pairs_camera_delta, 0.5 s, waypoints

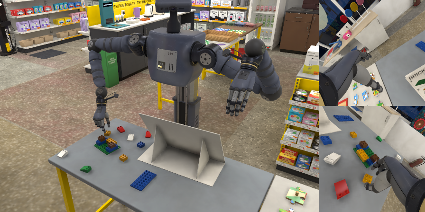R -321 135 1645, 23 89 39, -23 44 -87, 31, tips 15 15 124, 15 79 125, 6 44 74, -10 40 66, -22 39 60. L 285 -3 1016, 2 89 45, 56 -38 73, 96, tips 15 12 123, 21 -106 124, 4 -106 125, -13 -107 122, -28 -104 102. Base. Camera 907, -2 -89 -45

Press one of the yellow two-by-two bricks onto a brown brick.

R: position x=+1 y=+0 z=+3 rotation rx=+3.5 ry=-5.3 rz=+10.5 grip=-1 thumb thumb_x=+0 thumb_y=+0 thumb_z=+0 index index_x=+0 index_y=+0 index_z=+0 middle middle_x=+0 middle_y=+0 middle_z=+0 ring ring_x=+0 ring_y=+0 ring_z=+0 little little_x=+0 little_y=+0 little_z=+0 | L: position x=+0 y=+0 z=+0 | base forward=+0 left=+0 turn_left=+0.0
